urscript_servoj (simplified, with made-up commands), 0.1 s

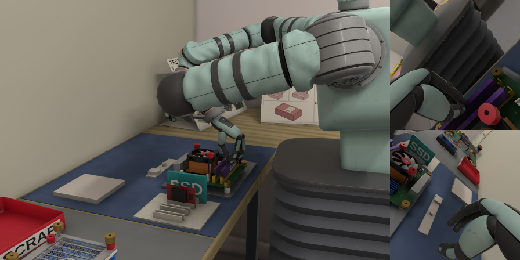R joints 73 72 -75 96 129 -53 -29, 506 -221 130, 0 1 -100, 35 94 0, 28, tips 13 19 104, 20 60 106, 5 60 105. L joints 80 13 -79 83 144 -108 -67, 300 -59 66, 0 0 -100, 100 -9 0, 0, tips 12 -35 103, 19 -42 105, 5 -44 104. Torso joints 256. Base. Camera 82 979 449, 28 -92 -27, -96 -29 0
right: servoj([1.2661, 1.2599, -1.3127, 1.6788, 2.2495, -0.9211, -0.5106])
right: rq_move(165)
right: set_thumb([0.013, 0.019, 0.104])
right: set_index([0.020, 0.060, 0.106])
right: set_middle([0.005, 0.060, 0.105])
left: servoj([1.3885, 0.2224, -1.3819, 1.4508, 2.5180, -1.8892, -1.1644])
left: rq_move(255)
left: set_thumb([0.012, -0.035, 0.103])
left: set_index([0.019, -0.042, 0.105])
left: set_middle([0.005, -0.044, 0.104])
set_torso([0.256])
set_base([0.000, 0.000, 0.0000])

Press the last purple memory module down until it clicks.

right: servoj([1.2882, 1.2465, -1.3315, 1.7427, 2.1785, -0.8847, -0.4284])
right: rq_move(189)
right: set_thumb([0.014, 0.026, 0.103])
right: set_index([0.019, 0.055, 0.105])
right: set_middle([0.005, 0.057, 0.104])
left: servoj([1.3960, 0.2317, -1.3809, 1.4616, 2.5308, -1.8937, -1.1582])
left: set_thumb([0.013, -0.031, 0.104])
left: set_index([0.020, -0.048, 0.106])
left: set_middle([0.006, -0.049, 0.105])
set_base([0.000, 0.000, -0.0002])
